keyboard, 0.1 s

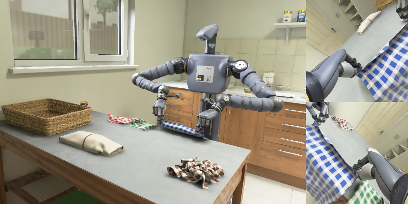R 64 400 1362, -5 97 -25, -21 -25 -95, 0, tips 16 42 124, 25 52 126, 7 53 127, -10 43 56, -22 42 51. L 269 401 1193, -22 97 -13, 81 26 53, 0, tips 13 -44 124, 24 -47 125, 6 -51 126, -10 -43 56, -22 -42 51. Base. Camera 463, 1 21 98, 100 -4 0

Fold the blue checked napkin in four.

R> a6 s8 L> a6 r1 s9
